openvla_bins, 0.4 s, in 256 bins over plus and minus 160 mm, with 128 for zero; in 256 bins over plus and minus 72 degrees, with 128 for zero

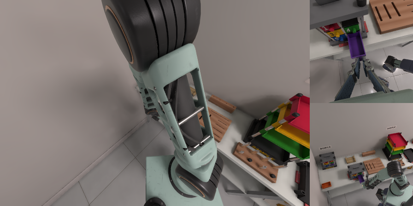R 80 96 715, 35 30 89, 72 52 -46, 11. Base. Camera 647, 0 -63 -78

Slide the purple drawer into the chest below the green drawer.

146 114 140 128 128 128 0 128 128 128
